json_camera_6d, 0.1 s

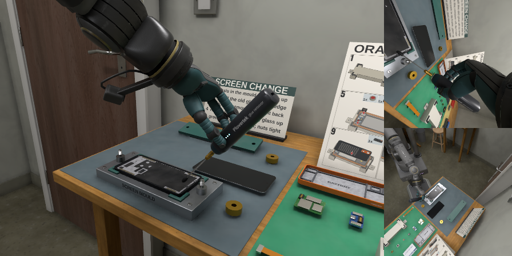R 51 12 399, 49 87 -4, 56 -27 78, 21, tips 14 22 104, 20 55 105, 6 55 105. Base. Camera 286, 2 -94 -34
{"arm": {"position": [0.051, 0.012, 0.399], "rotation": [-0.670, 0.405, 0.622, 0.561, -0.273, 0.782], "gripper": 0.021, "thumb": [0.014, 0.022, 0.104], "index": [0.020, 0.055, 0.105], "middle": [0.006, 0.055, 0.105]}, "base": [0.000, 0.000, 0.000]}

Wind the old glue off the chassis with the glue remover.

{"arm": {"position": [0.059, 0.019, 0.397], "rotation": [-0.670, 0.406, 0.622, 0.561, -0.273, 0.782], "gripper": 0.006, "thumb": [0.014, 0.039, 0.099], "index": [0.019, 0.048, 0.103], "middle": [0.005, 0.046, 0.101]}, "base": [0.000, 0.000, 0.000]}
